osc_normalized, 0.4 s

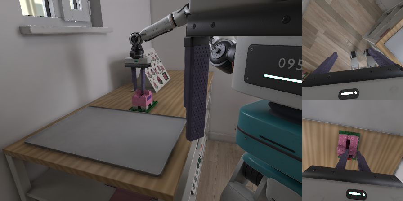R 172 -701 103, 0 -1 -100, 65 -76 1, 34. L 428 103 264, 0 0 -100, 0 -100 0, 128. Base. Camera 582 201 386, -44 -83 -34, -88 48 -3

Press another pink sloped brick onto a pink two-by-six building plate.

[0.000, 0.005, 0.197, 0.000, 0.000, 0.000, 0.29, 0.000, 0.000, 0.000, 0.000, 0.000, 0.000, -1.00, 0.000, 0.000, 0.000]
